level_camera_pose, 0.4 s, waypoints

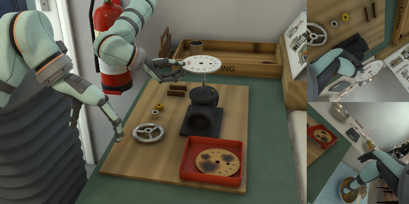R -125 363 525, 0 100 0, 93 0 -38, 81, tips 13 -10 103, 18 89 104, 3 90 105. L 59 406 872, 99 -12 11, -12 -99 -2, 0, tips 12 -33 104, 17 -45 104, 4 -46 104. Base. Camera 599, -2 51 86, 100 5 0
R469591381500600500593500462081t500500500i500500500m500500500 L515601468599488511488401498000t500500500i500500500m500500500 B500500500

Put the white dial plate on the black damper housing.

L516602464599488510488401499000t503472485i499516492m500507497
